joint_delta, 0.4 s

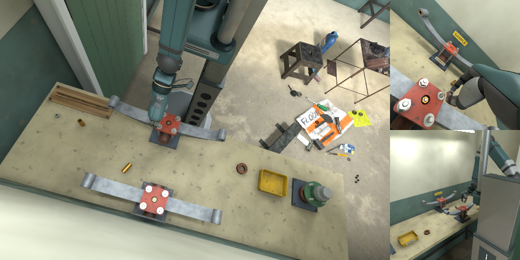R joints -86 39 133 -29 0, 75 444 176, 0 0 -100, 6 100 0, 5, tips 15 32 124, 16 60 125, 7 45 65. Torso joints 824. Base. Camera -1 741 866, -9 -41 -91, -95 -24 21

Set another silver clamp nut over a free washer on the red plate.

R495507500489506495t501506499i501494498m500500500
